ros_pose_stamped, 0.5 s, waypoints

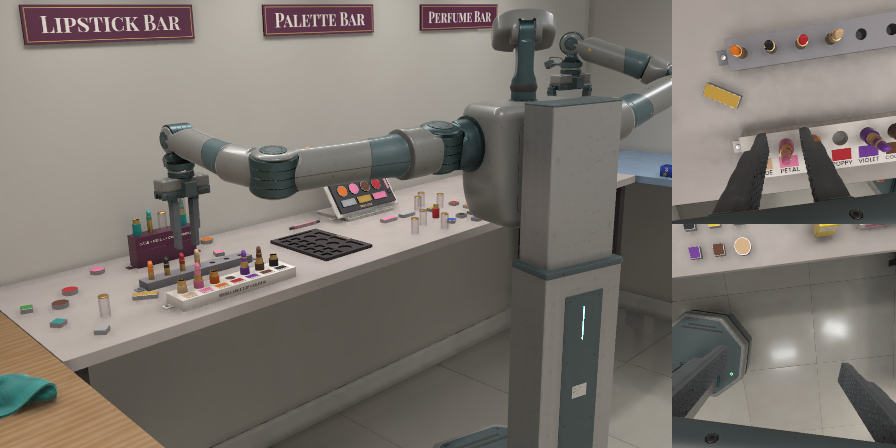R 381 -475 308, 0 0 -100, 0 -100 0, 128. L 361 789 134, -1 1 -100, 26 -97 -1, 36. Base. Camera -1314 1193 622, 87 -42 -26, -45 -89 -3
right_pose: {position: {x: 0.3811, y: -0.4747, z: 0.3081}, orientation: {x: 1.000, y: 0.000, z: -0.001, w: 0.000}}
right_gripper: {position: 0.1280}
left_pose: {position: {x: 0.3613, y: 0.7895, z: 0.1336}, orientation: {x: -0.991, y: -0.131, z: 0.002, w: 0.005}}
left_gripper: {position: 0.0364}
base: {forward: 0.0000, left: 0.0000, turn_left: 0.000}

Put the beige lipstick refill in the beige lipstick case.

right_pose: {position: {x: 0.3812, y: -0.4747, z: 0.3080}, orientation: {x: 1.000, y: 0.000, z: 0.000, w: 0.000}}
left_pose: {position: {x: 0.4898, y: 0.7380, z: 0.1202}, orientation: {x: -0.991, y: -0.131, z: 0.000, w: 0.001}}
base: {forward: 0.0001, left: -0.0001, turn_left: 0.000}
